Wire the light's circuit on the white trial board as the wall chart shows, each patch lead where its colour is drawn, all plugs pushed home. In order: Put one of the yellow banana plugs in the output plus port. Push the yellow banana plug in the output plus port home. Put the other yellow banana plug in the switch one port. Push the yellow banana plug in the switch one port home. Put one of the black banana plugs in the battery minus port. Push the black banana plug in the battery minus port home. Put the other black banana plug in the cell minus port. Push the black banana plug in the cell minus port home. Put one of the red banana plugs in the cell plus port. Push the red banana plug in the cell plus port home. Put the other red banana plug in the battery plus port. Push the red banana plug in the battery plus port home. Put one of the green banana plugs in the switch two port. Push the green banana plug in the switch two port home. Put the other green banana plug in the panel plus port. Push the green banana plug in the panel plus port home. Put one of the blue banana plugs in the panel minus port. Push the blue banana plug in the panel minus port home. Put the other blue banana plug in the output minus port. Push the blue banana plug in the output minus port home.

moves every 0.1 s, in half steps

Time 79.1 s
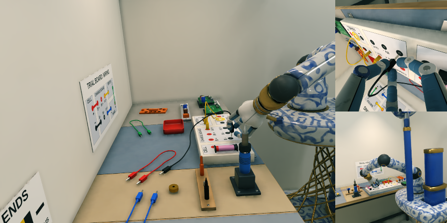C518 R547587463463568564435530430014t500488649i517510647m490509649e642512444

R502508501
R498510503
R495508504
R495504504
R496504502
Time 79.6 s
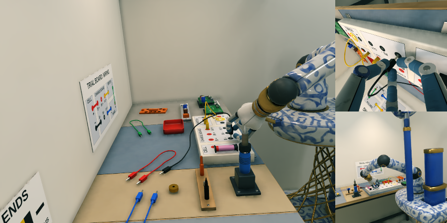C518 R547589463463568564435530430014t500488649i517510647m490509649e641513444

R499506502498500499500
R500506500492500494500
R500504500484500491500
R499504502476500485500
R498506503473500483500
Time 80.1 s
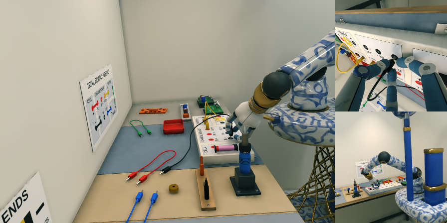C518 R547591463469578555437526427014t500488650i517510647m489508649e638508447

R497506505474500484500
R499506502481500489500
R500502500489500495500
hold
hold
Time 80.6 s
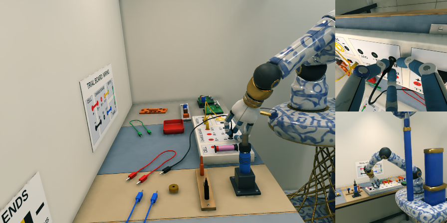C518 R547591463474585546439522424014t500488650i517510647m489508649e633500452

R499500502489500492500t500506498m506493496
R499498502478500487500t500502499m502498499
R497496505467500481500t500499500m499500500
R498494506462500478500t500499500i501501500m499500500e450446560
R495490511460500477500t500498500i502501500m498501500
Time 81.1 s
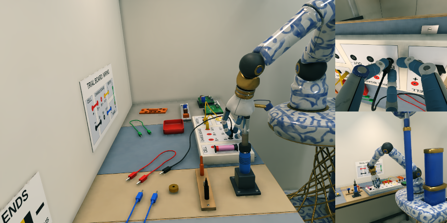C518 R547591464487596524441511420017t500486650i518510647m488509649e625490462

R492486514460500477500t500498500i503502500
R490484515465500480500t500494499i506503500m494503499
R490484515472500485500t500490498i509505500m492503498
R492486511483500490500t500493497i506504500m494502498
R496490509t500497498i502501500m497500499
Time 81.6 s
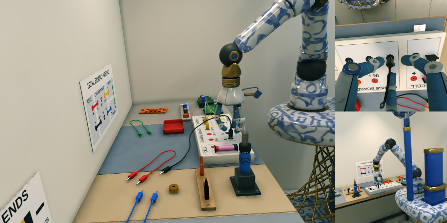C518 R545587466500600500442500419034t500477647i526515647m481512647e613482477

Ri498499500
Ri497498500
Ri496498500
Rt500501500i496498500
R499498502t500504500m503498500
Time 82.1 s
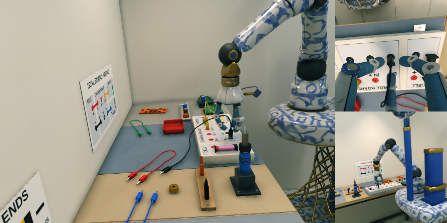C518 R545587467500600500442500419030t500478647i521512647m481511647e613482477

Rt500506500i495497500m505497500
R499498502t500506500i495497500m505497500
Rt500506500i495497500m506497500
Rt500506499i495497499m506497499
Rt500506499i495497499m506497499
